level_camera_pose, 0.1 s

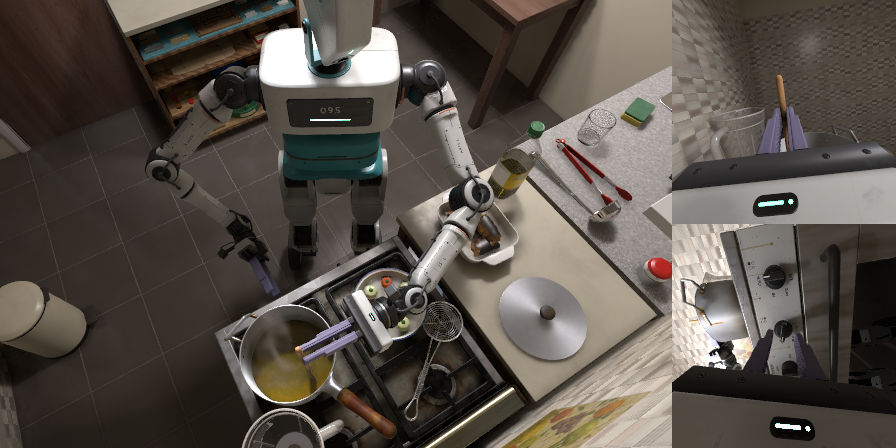R -203 1184 425, 50 0 -86, 25 96 15, 40. L -68 849 172, -86 -16 -48, -48 0 87, 11. Base. Camera 1978, -1 88 48, 100 1 0
R449796356550500414525596515040 L483712293414484452452500587011 B500500500

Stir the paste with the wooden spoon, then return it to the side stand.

L485712302412484454454500589000
